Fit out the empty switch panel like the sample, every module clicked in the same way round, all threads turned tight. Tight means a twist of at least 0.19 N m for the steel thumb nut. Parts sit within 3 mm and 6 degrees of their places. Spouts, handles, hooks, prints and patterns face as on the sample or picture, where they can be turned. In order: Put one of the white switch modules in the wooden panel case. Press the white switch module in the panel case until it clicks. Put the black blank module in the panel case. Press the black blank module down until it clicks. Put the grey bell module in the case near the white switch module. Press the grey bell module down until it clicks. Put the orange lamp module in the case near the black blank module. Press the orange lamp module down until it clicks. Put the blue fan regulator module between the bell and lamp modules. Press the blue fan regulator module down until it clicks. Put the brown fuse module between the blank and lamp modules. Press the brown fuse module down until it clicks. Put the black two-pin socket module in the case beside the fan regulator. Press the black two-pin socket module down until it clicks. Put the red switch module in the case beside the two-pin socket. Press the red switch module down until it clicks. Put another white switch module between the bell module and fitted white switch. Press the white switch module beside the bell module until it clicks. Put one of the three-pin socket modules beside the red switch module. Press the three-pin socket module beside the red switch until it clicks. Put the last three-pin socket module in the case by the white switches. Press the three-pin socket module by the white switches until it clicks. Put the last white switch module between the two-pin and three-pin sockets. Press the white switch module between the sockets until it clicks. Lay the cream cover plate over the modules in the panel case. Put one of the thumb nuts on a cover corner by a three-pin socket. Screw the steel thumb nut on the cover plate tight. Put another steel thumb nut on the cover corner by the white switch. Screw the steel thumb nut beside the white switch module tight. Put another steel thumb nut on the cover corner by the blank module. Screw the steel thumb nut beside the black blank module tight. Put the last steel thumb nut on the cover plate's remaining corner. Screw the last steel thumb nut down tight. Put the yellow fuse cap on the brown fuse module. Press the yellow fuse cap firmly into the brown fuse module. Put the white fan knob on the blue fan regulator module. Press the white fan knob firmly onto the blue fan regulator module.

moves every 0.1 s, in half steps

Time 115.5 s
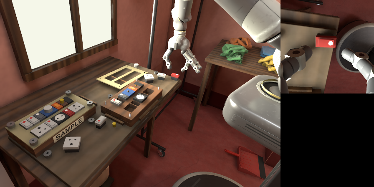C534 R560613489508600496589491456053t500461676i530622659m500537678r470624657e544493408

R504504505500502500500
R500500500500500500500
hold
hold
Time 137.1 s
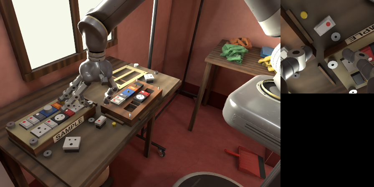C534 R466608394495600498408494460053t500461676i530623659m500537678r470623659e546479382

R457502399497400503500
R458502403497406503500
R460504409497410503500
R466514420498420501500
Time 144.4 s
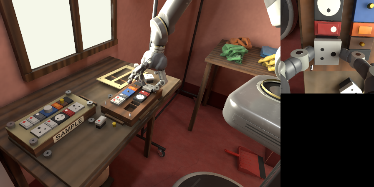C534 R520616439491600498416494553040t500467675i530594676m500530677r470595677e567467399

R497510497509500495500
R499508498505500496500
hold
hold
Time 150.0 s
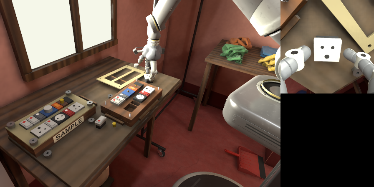C534 R523622480499600503479497598058t500458675i530624657m500540678r470624657e553485412

R500516500
hold
R502502499
hold
hold
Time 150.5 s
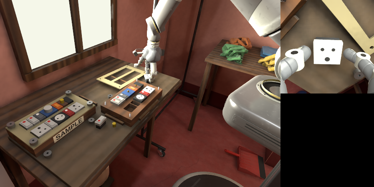C534 R523624480499600503479496598058t500458675i530624657m500540678r470624657e552486413

R500500500t500503500m500496500
Rt500504500
Rm500495500
Rt500504500m500495500
Rt500504500m500495500
Rt500504500
Ri500499500m500495499
Rt500510498i500495504m500484496r500495504
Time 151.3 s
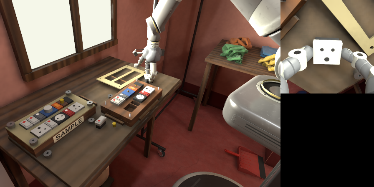C534 R523624480499600503479496598047t500463676i530623658m500534678r470624657e552486413

Rt500517495i500493506m500473491r500493506
Rt500518494i500492506m500471490r500493506
R500496500t500520494i500492506m500471490r500492506
R500480500i500492506r500492506
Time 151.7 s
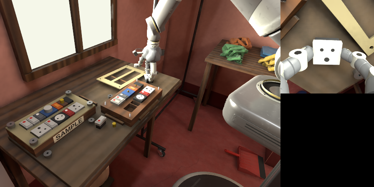C534 R523623480499600503479497598044t500465675i530614665m500532677r470615665e552486413

R499460496500496500500t500519495i500492505r500492506
R496436483500484500500i500492505r500492505
R490422465502468499500i500492505r500492505e525450457
R481430441500446497500i500492505r500494504e527448450
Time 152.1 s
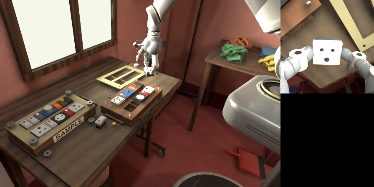C534 R521609474498600504462496592044t500465675i530605671m500532677r470606671e557478407

R474448420500428497500i500492505r500493504
R469472407502416496500i500492504r500495503
R468490397502406496500r500498501
R465500387503398497500r500498501
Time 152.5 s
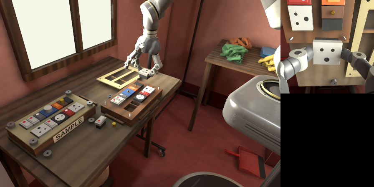C534 R514604453498600505412496548044t500465675i530597675m500532677r470601674e563468397

R464500385503396497500i500497501
R464500385503396497500
R464500385503396500500
R465500390503400500500
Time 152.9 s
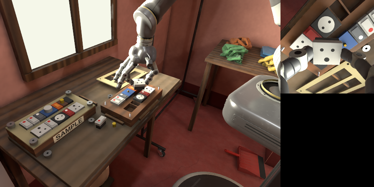C534 R506604428495600505405496470044t500465675i530594676m500532677r470600675e568463391

R468502397503406500500
R472512407501416502500
R477522424501430502500
R485524446500450503500
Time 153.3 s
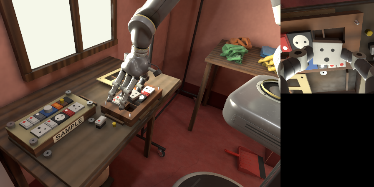C534 R501607410492600503435497424044t500465675i530594676m500532677r470600675e568463389

R490520465498468501500
R495510484498484501500
hold
hold
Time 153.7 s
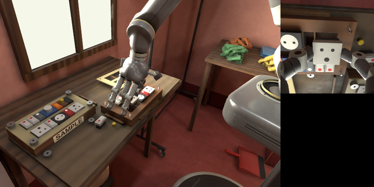C534 R499609405490600502448496415044t500465675i530594676m500532677r470600675e567464390

R501502502
hold
hold
hold
R502506499
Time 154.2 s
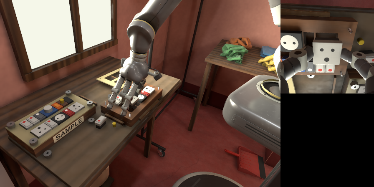C534 R499610405490600501447496415044t500465675i530594676m500532677r470600675e567464390

R502514499500500497500
R500518500
R499516498
R500512500e488506494
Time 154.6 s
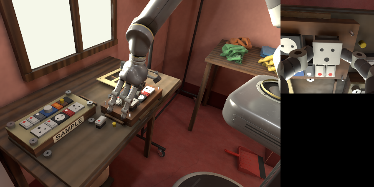C534 R499613405492600501447497415044t500465675i530594676m500532677r470600675e564466391

R500508500
R502506499
R506506498
R502504499497500497500
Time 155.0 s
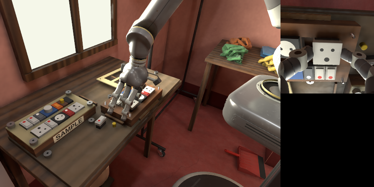C534 R500615405492600502447497415044t500465675i530594676m500532677r470600675e563466390

R497506500495500491500
R495512504494500489500
R495516504494500489500
R497510503
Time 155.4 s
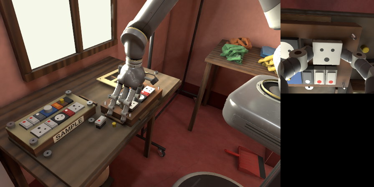C534 R499617405498600498447497415044t500465675i530594676m500532677r470600675e559470393

hold
hold
hold
hold
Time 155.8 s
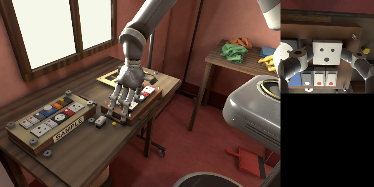C534 R499618405499600497447497415044t500465675i530594676m500532677r470600675e558470393

Rt500510498m500485496
R500500500500498500500t500499500m500499500
Rt500498500m500501500
R500498500500498500500t500497500m500502500
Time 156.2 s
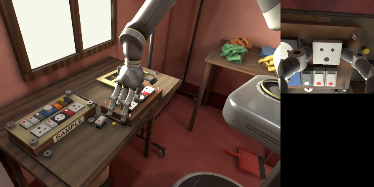C534 R499618405499600497448497415048t500462675i530594676m500534678r470600675e558470393

R500490500t500497500m500503500
R502480499t500497500m500504500
R497468493i500502499m500504500r500502499
R489464483i500515492r500513492
